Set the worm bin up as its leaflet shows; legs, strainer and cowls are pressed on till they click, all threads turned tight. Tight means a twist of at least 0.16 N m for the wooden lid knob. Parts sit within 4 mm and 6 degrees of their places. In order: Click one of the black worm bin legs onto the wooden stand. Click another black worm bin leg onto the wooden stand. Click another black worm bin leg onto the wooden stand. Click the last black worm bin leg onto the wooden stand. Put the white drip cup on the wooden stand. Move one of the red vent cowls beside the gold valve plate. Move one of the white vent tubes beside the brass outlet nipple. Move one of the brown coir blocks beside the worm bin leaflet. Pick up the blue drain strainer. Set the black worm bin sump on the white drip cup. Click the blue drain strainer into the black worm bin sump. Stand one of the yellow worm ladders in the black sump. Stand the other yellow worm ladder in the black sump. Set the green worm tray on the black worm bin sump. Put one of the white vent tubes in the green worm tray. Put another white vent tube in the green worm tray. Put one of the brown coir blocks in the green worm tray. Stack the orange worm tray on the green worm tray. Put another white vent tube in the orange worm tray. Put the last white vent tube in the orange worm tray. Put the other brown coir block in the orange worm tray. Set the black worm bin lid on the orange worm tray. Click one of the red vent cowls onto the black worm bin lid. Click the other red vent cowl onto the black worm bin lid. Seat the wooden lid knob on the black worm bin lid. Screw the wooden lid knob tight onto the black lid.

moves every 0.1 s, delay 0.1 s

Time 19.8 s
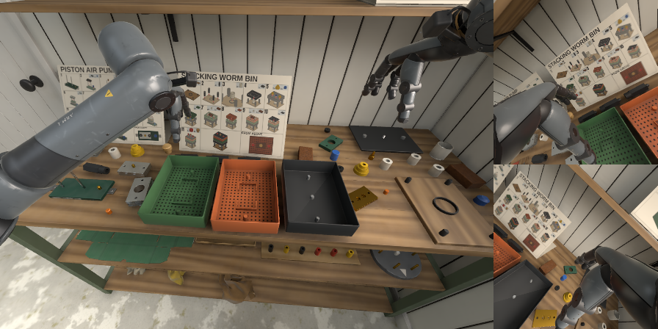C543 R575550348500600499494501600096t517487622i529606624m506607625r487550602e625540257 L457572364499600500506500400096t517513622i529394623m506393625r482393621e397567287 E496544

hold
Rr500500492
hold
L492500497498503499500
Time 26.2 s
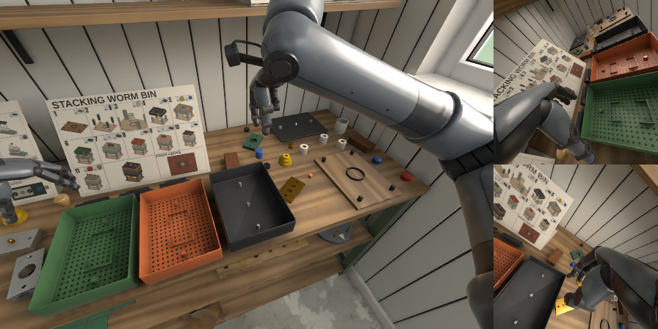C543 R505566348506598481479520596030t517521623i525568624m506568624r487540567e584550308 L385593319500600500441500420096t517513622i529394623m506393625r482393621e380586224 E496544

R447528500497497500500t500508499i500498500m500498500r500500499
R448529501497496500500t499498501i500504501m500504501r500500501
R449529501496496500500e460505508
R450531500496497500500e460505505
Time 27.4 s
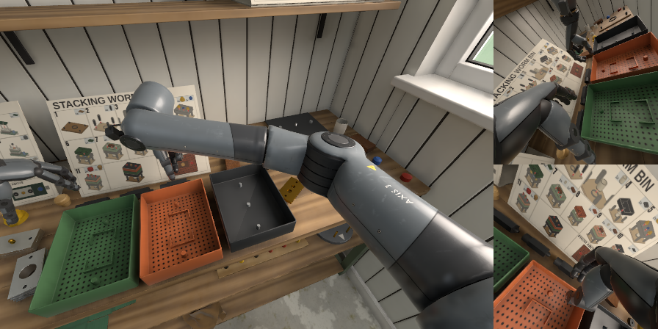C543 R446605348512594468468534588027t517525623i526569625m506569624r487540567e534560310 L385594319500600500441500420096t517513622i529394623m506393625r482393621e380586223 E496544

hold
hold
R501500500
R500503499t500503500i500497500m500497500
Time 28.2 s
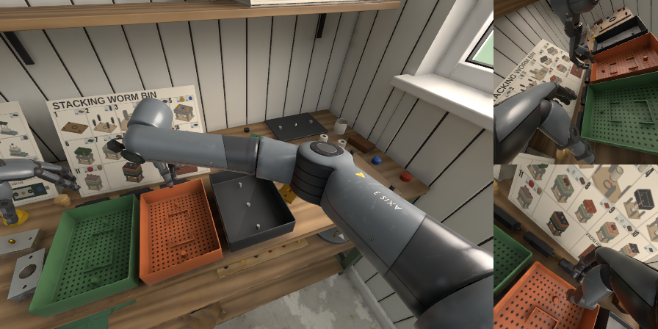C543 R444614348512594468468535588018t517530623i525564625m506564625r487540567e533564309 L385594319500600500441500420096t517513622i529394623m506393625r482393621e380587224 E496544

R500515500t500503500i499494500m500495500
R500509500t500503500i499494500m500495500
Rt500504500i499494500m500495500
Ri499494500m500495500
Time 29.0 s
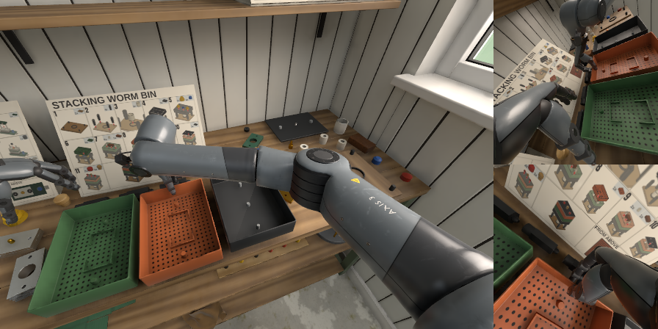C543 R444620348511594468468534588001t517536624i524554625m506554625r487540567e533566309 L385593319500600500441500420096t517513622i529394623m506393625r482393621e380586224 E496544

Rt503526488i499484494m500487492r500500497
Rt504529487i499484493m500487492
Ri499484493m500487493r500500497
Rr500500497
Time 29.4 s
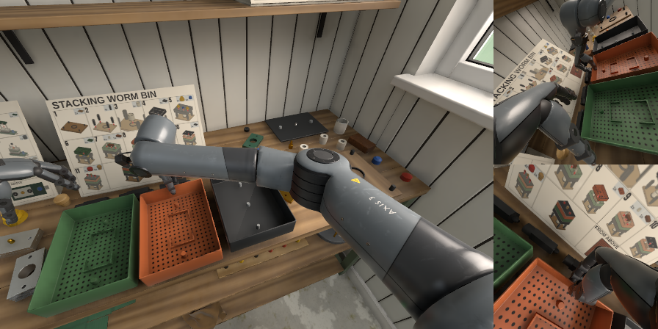C543 R444620348511594468468534588000t517537623i524552625m506552624r487540563e533566309 L385593319500600500441500420096t517513622i529394623m506393625r482393621e380586224 E496544

Rr500500497
R502500497r500500497
R503499494
R505499492t504529486r500501497
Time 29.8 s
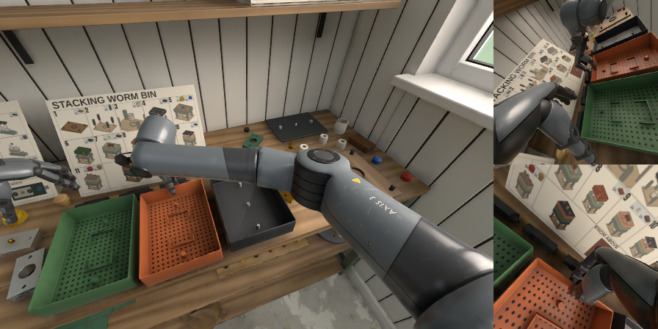C543 R445620347511594468468534588000t517537623i524552625m506552624r487540560e534566309 L385593319500600500441500420096t517513622i529394623m506393625r482393621e380586224 E496544

R506499491
R504499491
R503499494r500501499
R502499497
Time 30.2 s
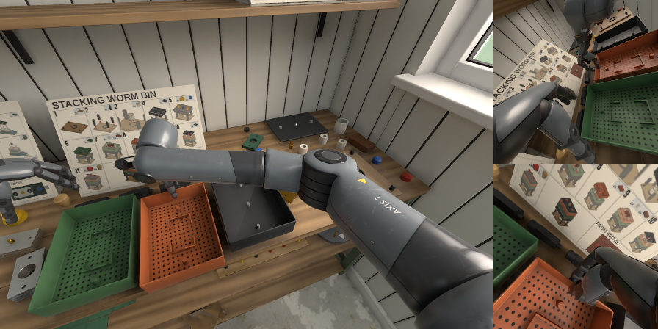C543 R446620343511594468468533588000t517537623i524552625m506552624r487541557e537567310 L385593319500600500441500420096t517513622i529394623m506393625r482393621e380586224 E496544

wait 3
R500499499
Rt502515495i499492497m500493497
R500498500t500501500i500499500m500499500
Rt500499500i500501500m500501500
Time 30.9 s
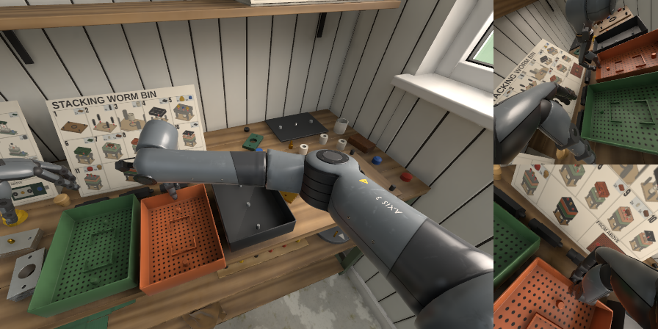C543 R447620343511594468468534588000t516536623i524553625m506553625r487542557e538567310 L385593319500600500441500420096t517513622i529394623m506393625r482393621e380586224 E496544

Rt500499500i500501500m500502500
R500492499t500499499i500503500m500502499
R500479499t500498499i500503499m500503499
R495467501501501502500t500492500i501512499m500509500r500499504
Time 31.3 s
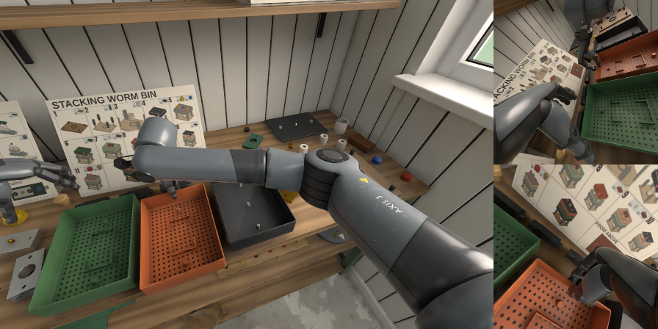C543 R447616343511594468468534588005t516534623i524555625m506556624r487542557e537566310 L385593319500600500441500420096t517513622i529394623m506393625r482393621e380586223 E496544

R487458504503502506500t500487501i501514500m500514501r500498506
R475467507506502512500t500484501i501516500m500517501r500498506e495488501
R462489511509503519500t500485500i501515500m500516500r500499505
R457510513510504521500t500492500i501510500r500500504
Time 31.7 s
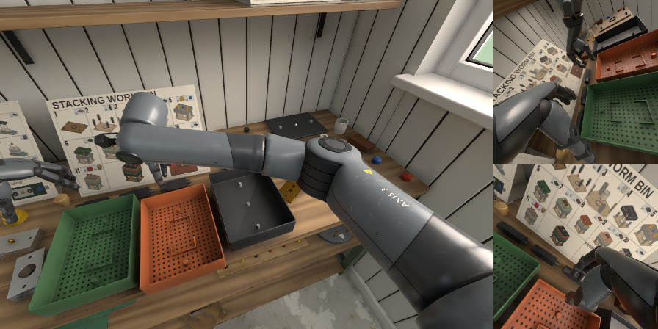C543 R435604347494597476466521592040t516518624i526574625m506574625r487540564e535562310 L385593319500600500441500420096t517513622i529394623m506393625r482393621e380586224 E496544

R460521512509503520500
R469523509508502516500
R479522505506502511500
R488515503504502507500
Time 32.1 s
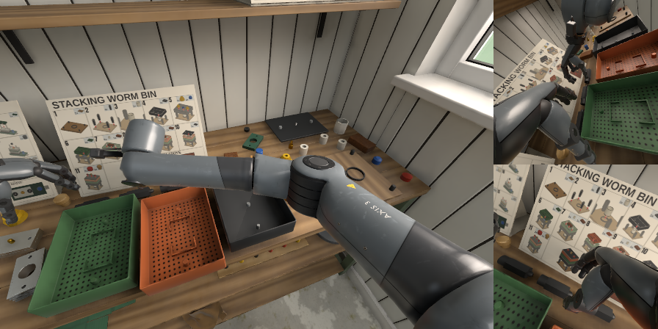C543 R421612351471595487467503594048t516514624i526579625m506579624r487540566e531570307 L385593319500600500441500420096t517513622i529394623m506393625r482393621e380586224 E496544

R495508501
hold
hold
hold
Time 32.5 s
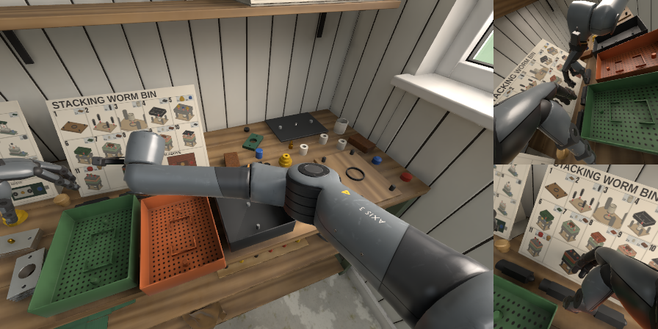C543 R419614351468594489468500595048t516514624i526579625m506579624r487540566e530572306 L385593319500600500441500420096t517513622i529394623m506393625r482393621e380586224 E496544

R500515499499500501500
R499530498
R498531498e497510495
R499524500
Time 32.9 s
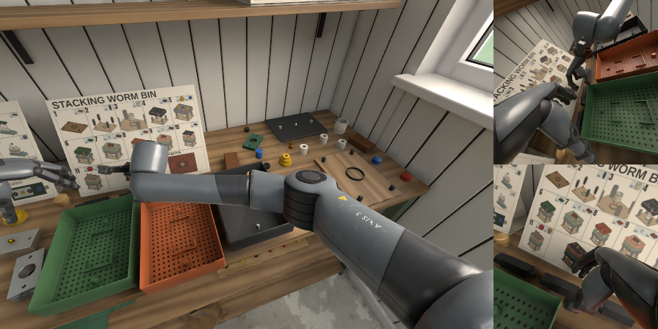C543 R419624350468594488468501595048t516514624i526579625m506579624r487540566e530576304 L385593319500600500441500420096t517513622i529394623m506393625r482393621e380586224 E496544

R500516500
R500510499
hold
hold
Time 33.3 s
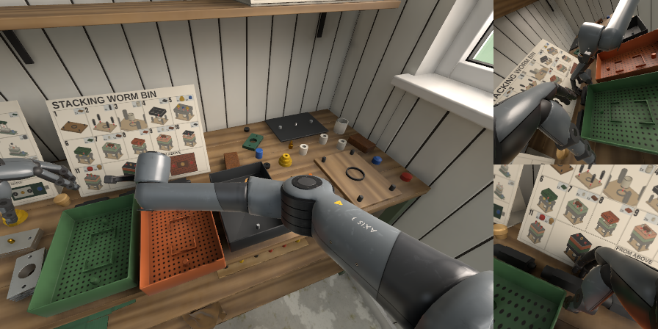C543 R418628351467594488468501595048t516514624i526579625m506579624r487540566e529577304 L385593319500600500441500420096t517513622i529394623m506393625r482393621e380586224 E496544

hold
Rt501505500i500497500m500498501
Rt501507500i500495500m500496501
Ri500495500
Rt500505500i499495500m500495500
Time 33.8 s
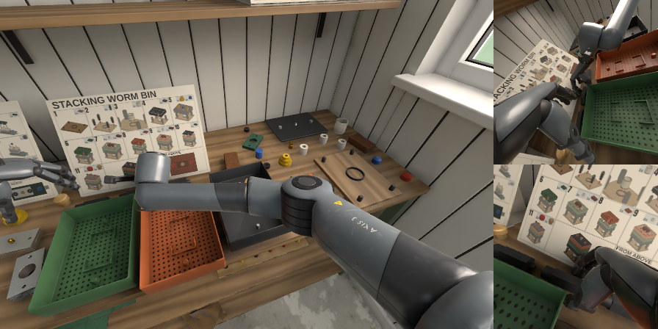C543 R418628351467594489468500595039t517520624i526575625m506578625r487540566e529577304 L385593319500600500441500420096t517513622i529394623m506393625r482393621e380586224 E496544

Rt500504500i499495500m500494500
Rt500504500i499494500
Rt500504500i499494500m500495500
Rt500499500i500499500m500495500
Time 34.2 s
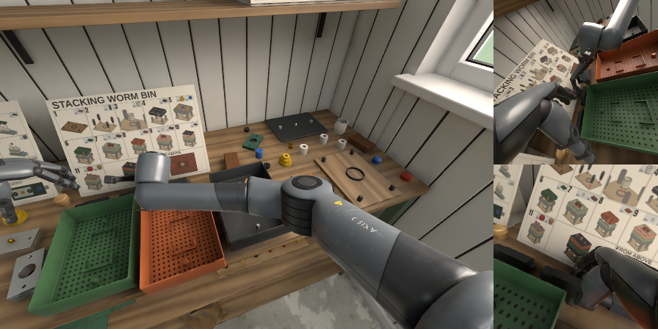C543 R419628351467594488468500595031t517523624i526570625m506572625r487540566e529577304 L385593319500600500441500420096t517513622i529394623m506393625r482393621e380586224 E496544

Rm500495500
Ri500500499m500495500
Rm500495500
Rm500495500
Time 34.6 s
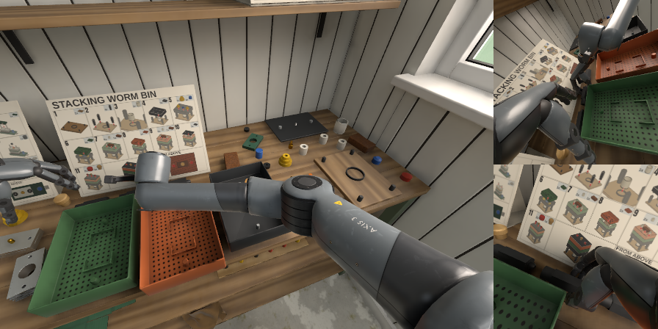C543 R419628351467594488468501595031t517521624i526570624m506568625r487540566e529577304 L385593319500600500441500420096t517513622i529394623m506393625r482393621e380586224 E496544

Rt501513497i500494499m500496498r500500499
Rt502525493i499488497m500492496r500500497
Rt503533489i499484496m500487494
Rr500500497
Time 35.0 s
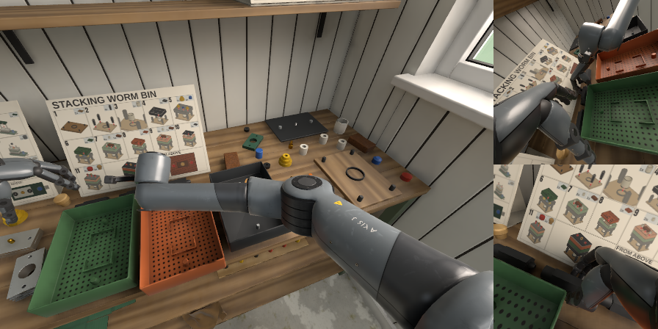C543 R419628351467594488468501595026t517525623i526569624m506567624r487540564e529577304 L385593319500600500441500420096t517513622i529394623m506393625r482393621e380586224 E496544

R501501500t503529490m500486495r500500497
Rr500500497
Ri499483495r500500497
R501499501
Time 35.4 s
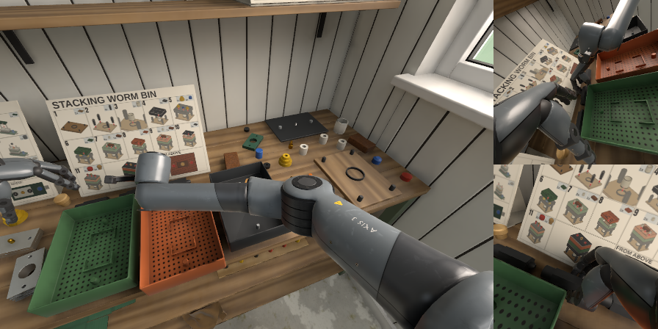C543 R419628351467594488468501595026t517526623i526569625m506568624r487540560e529578304 L385593319500600500441500420096t517513622i529394623m506393625r482393621e380586224 E496544

R504489506r500501497
R507475511499499500500t503525492i499485496m500487495
R507457512499498501500t502519495i499488497m500489496
R505444510498497502500r500501499
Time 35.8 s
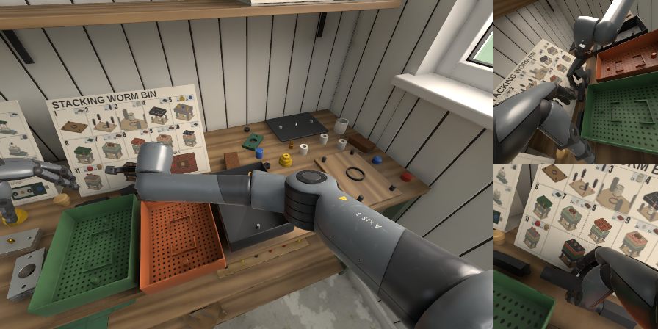C543 R421618354467594487467501594026t517526623i526569625m506568624r487541557e531573306 L385593319500600500441500420096t517513622i529394623m506393625r482393621e380586223 E496544

R506440505496495503500e510472512
R511443502493492505500r500501499
R524453503488490508500t502521494i499487497
R538466505484489511500t503525492i499486496m500488495r500501500
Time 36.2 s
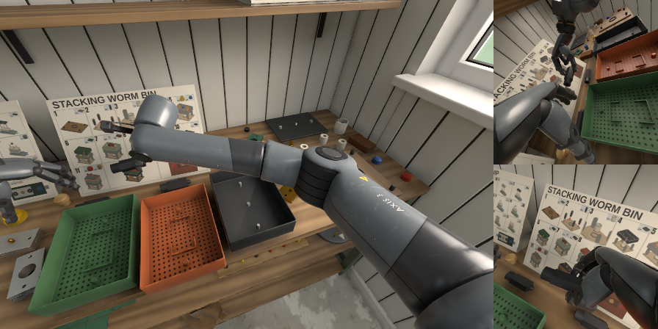C543 R429592356461587470455510589026t517525623i525569625m506567624r486542556e539565311 L385593319500600500441500420096t517513622i529394623m506393625r482393621e381586224 E496544

R550478507483489511500t503528491i499485496m500486495
R556485509485488509500t503529490i499484495m500486494
R559488511489489507500
R559490513493490505500
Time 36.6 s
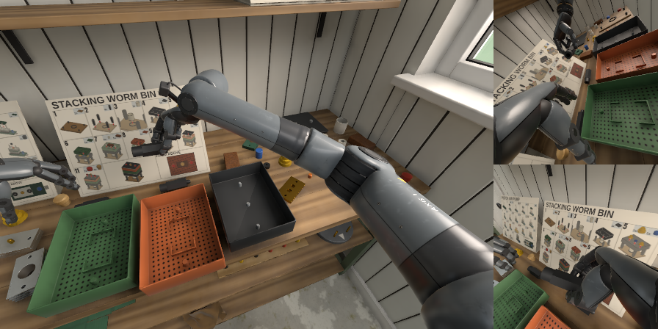C543 R448586358457575450441518579025t516526623i525569625m506567624r486543557e556568312 L385593319500600500441500420096t517513622i529394623m506393625r482393621e380586224 E496544

R560493514497490502500
R560495515501490500500e529497497
R560497515506491498500e530495496
R560499515509492497500e530495495
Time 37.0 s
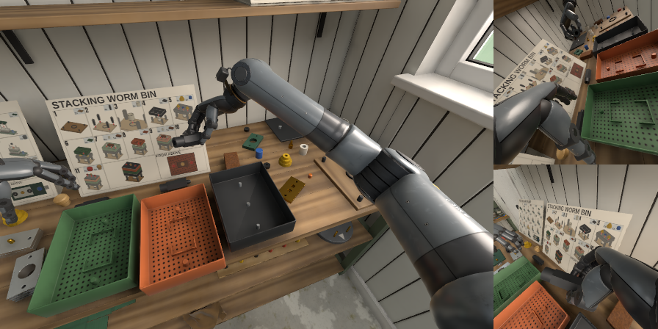C543 R474583364463576447431516570025t516526623i525569625m506567624r486543557e570568310 L385593319500600500441500420096t517513622i529394623m506393625r482393621e380586223 E496544

R560501514513492495500
R559503514516492493500
R558504514519493491500
R557505514521494489500
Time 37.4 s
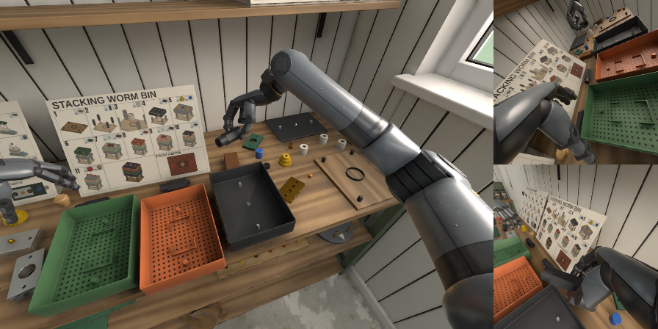C543 R500584371476590463424506565025t516526623i525569625m506567624r486543557e583567306 L385593319500600500441500420096t517513622i529394623m506393625r482393621e380586223 E496544

R558505514523495488500
R557504515524495487500t504528491
R556504516524496486500e533495479
R556503517525497485500e533493477
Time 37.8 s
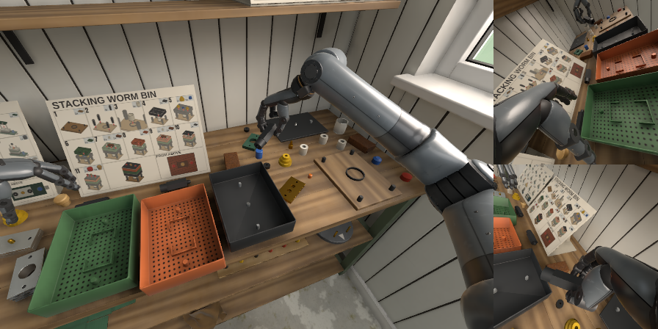C543 R526587379496600496420499560025t517526623i525569625m506567624r486543557e598565298 L385593319500600500441500420096t517513622i529394623m506393625r482393621e380586224 E496544

R554502517525498485500t504525492i499485495m500487495
R554501518524498485500t503519495i499488497m500490497
R555501519523498484500
R554500520523499483500
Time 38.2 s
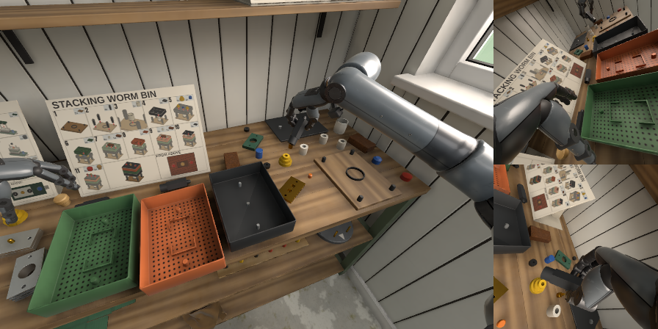C543 R550587388518593532418496556026t518525623i526569625m506567624r486543557e609564288 L385593319500600500441500420096t517513622i529394623m506393625r482393621e380586224 E496544

R554500520523500482500t502521494i499487496m500490496
R554500519523500482500t502524493i499486496m500488495
R555501518523499482500t503527491i499484495m500487494
R554501516522500483500t503529490
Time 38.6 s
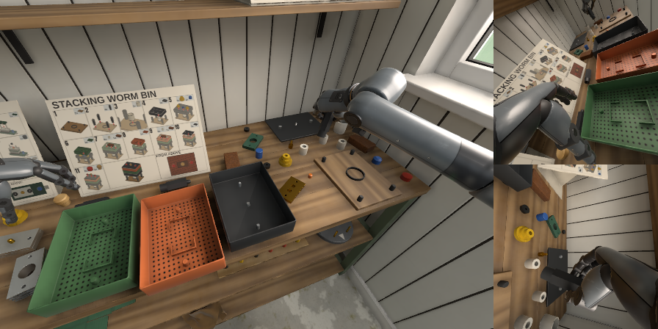C543 R575586397539569561416499555026t517525623i525569625m506567624r486543557e617564278 L385593319500600500441500420096t517513622i529394623m506393625r482393621e380586224 E496544

R552501510520501484500i499484495
R548503504517502487500
R543507498515503490500
R536515493512504493500
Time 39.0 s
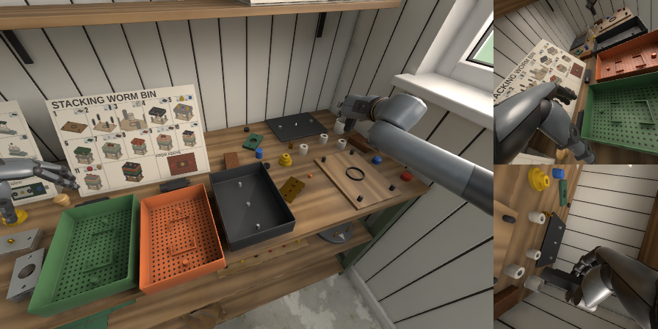C543 R596587400552541575418501557025t517526623i525569624m506567624r486543557e621569268 L385593319500600500441500420096t517513622i529394623m506393625r482393621e380586224 E496544

R525527492508504496500
R516537493504503499500
R508536495
R503527497t502525492i499485495m500488495
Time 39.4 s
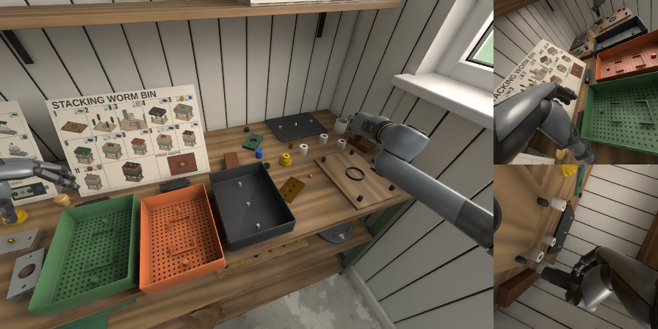C543 R604599397556534575420500560025t517526623i525569624m506567624r486543557e618582261 L385593319500600500441500420096t517513622i529394623m506393625r482393621e380586224 E496544

R500515498500501500500t501519495i499488497m500491497
hold
hold
hold
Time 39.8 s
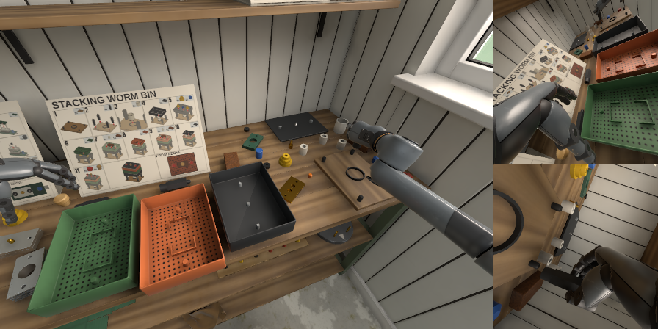C543 R604603396557534575420500560026t517525623i525569625m506567624r486543557e617585261 L385593319500600500441500420096t517513622i529394623m506393625r482393621e380586224 E496544

R499505503496500504500
R498509504493500507500
R499508503494500505500t502521494i499487496m500490496
R500505500t503524493i499486496m500489496
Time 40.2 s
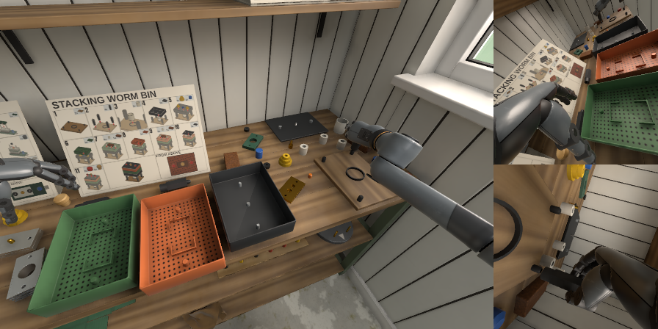C543 R604606397554543572420499561026t517525623i525568625m506567624r486543557e618581263 L385593319500600500441500420096t517513622i529394623m506393625r482393621e380586224 E496544

R500503500t502519495i499488497m500491497
R500504499
hold
Rm500491496
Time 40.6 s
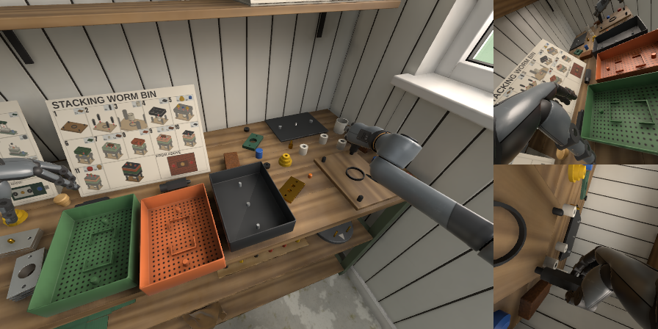C543 R604608397554543572420499560026t517525623i525568625m506567624r486543557e618582263 L385593319500600500441500420096t517513622i529394623m506393625r482393621e380586224 E496544

hold
hold
R500501500
R500503500
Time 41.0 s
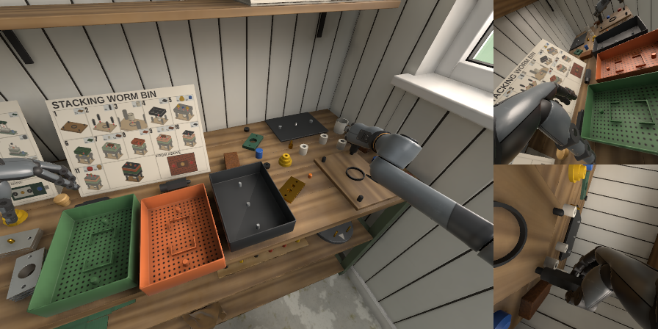C543 R604608397554543572420499560026t517525623i525568625m506567624r486543557e618582263 L385593319500600500441500420096t517513622i529394623m506393625r482393621e380586224 E496544

R500505500
R500506500
R500506500
R500505500
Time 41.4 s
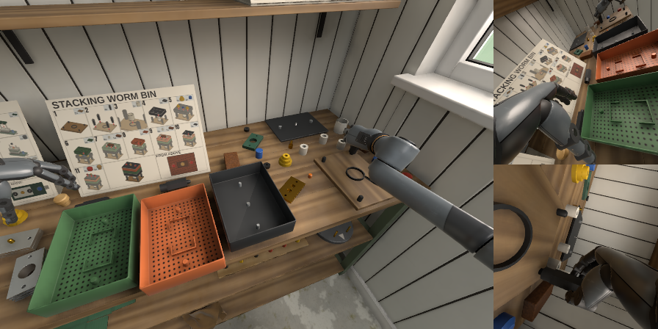C543 R604610397554543572420499560026t517525623i525568625m506567624r486543557e617584263 L385593319500600500441500420096t517513622i529394623m506393625r482393621e380586224 E496544

R499505500
R499506500
R500506500
R500507499t503522494i499487496m500490496
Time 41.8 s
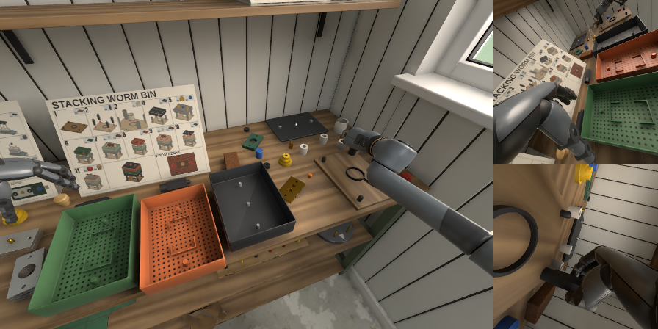C543 R603612398554543572420499560026t516525623i525568625m506567624r486543557e616585263 L385593319500600500441500420096t517513622i529394623m506393625r482393621e380586224 E496544

R501509500t504525492i499485495m500488495
R501511500t504528491i499484495m500487495
R501513500t505528491i499484495
R502515500
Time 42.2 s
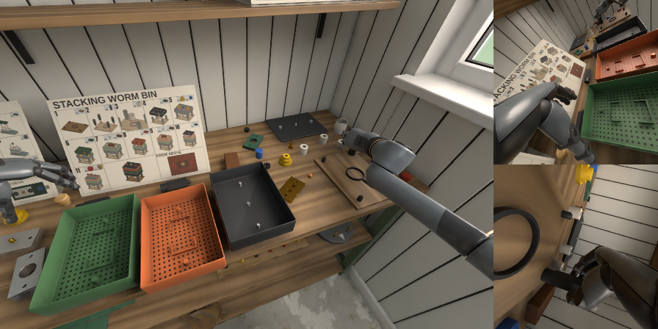C543 R603613398554542573420498560025t514525623i525568624m506567624r486543557e616587264 L385593319500600500441500420096t517513622i529394623m506393625r482393621e381586224 E496544

R503517500t507528491
R502518500498501500500
R501520500t505530490i499486496
R501523500
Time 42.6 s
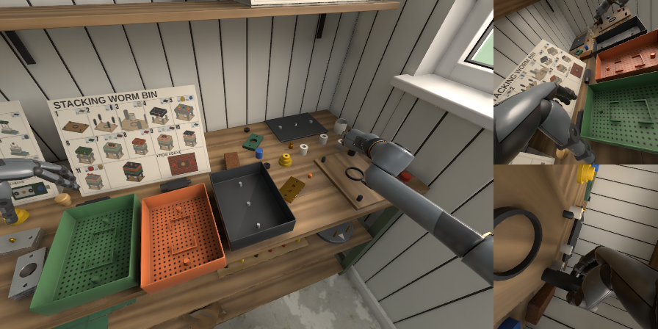C543 R604613399555541573420498561025t513525623i525567624m506566624r486543557e615589264 L385593319500600500441500420096t517513622i529394623m506393625r482393621e381586225 E496544

R502524500497500500500
R501503503499500500500
R501502502498500500500
hold
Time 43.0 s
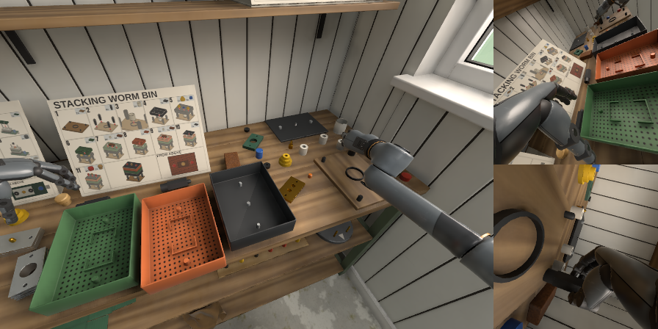C543 R603614398554542573420498560025t512525623i525567624m506566624r486543557e615588263 L385593319500600500441500420096t517513622i529394623m506393625r482393621e380586224 E496544

hold
hold
hold
hold
hold
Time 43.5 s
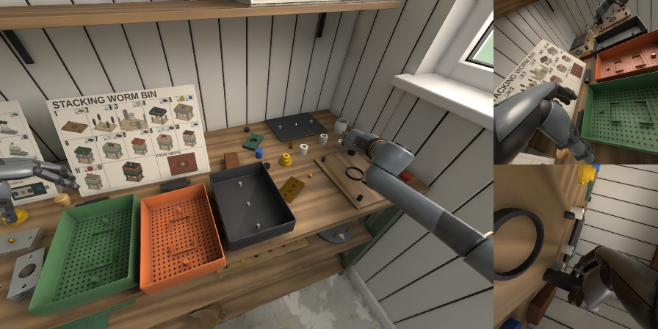C543 R603614398554542573420499560025t512525623i525567624m506567624r486543557e615587263 L385593319500600500441500420096t517513622i529394623m506393625r482393621e380586224 E496544

Lr501516502
Lr504543493
Rt506529490 Lr505561466
Lr503546449
Lr501521460
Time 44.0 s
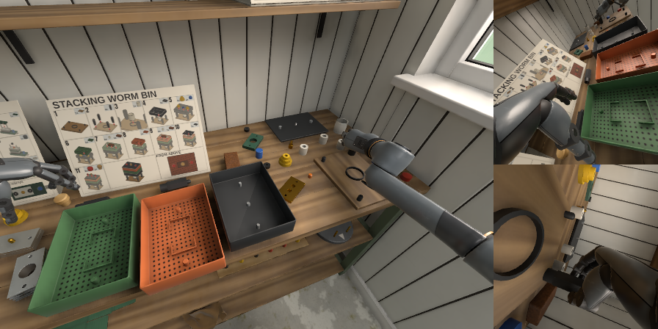C543 R603614398554542573420499560025t512525623i525567624m506567624r486543557e615587263 L385593319500600500441500420096t517513622i529394623m506393625r487450600e380586224 E496544

hold
Lr500501493
Lr500500495 E501500
E514499
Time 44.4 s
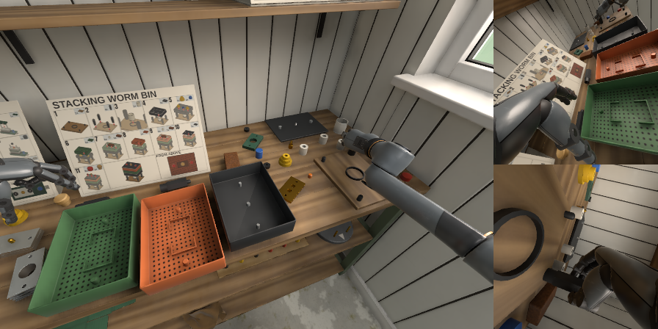C543 R603614398554542573420499560025t511526623i525567624m506567624r486543557e615587263 L385593319500600500441500420096t517513622i529394623m506393625r487460570e380586224 E496544

E542498
E575496
E600495
E607495
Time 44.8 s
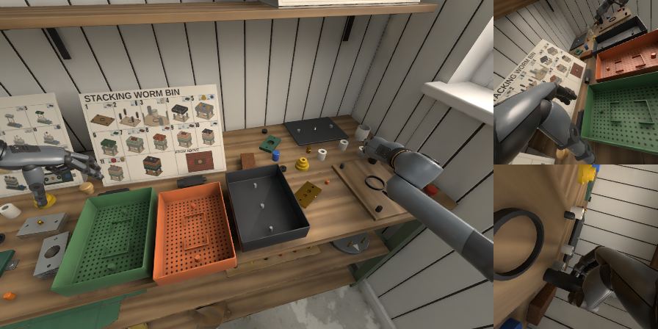C543 R635614374567542561434498575025t511526623i525567624m506567624r486543557e620588240 L405593340500600500426500433096t517513622i529394623m506393625r487460567e382587248 E507543

E593496
E561497
hold
hold
